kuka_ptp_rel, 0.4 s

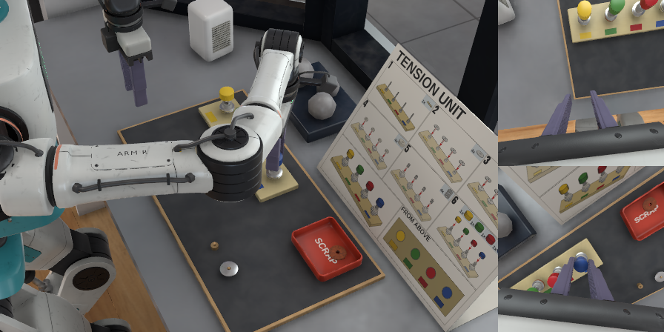R joints 89 16 -96 75 -89 83 -87, 520 -56 79, -1 1 -100, -56 -83 0, 29. L joints 98 48 -99 136 -88 84 -84, 304 160 124, 0 0 -100, 14 -99 0, 42. Torso joints 288. Base. Camera 164 -927 1066, 22 64 -73, 95 -32 1

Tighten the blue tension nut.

R: PTP_REL {A1 0.94, A2 -0.41, A3 -1.48, A4 -0.28, A5 1.10, A6 -0.64, A7 24.80}
R: GRIP(24.2)
L: PTP_REL {A1 -0.27, A2 0.06, A3 0.28, A4 -0.03, A5 -0.05, A6 0.19, A7 -0.06}
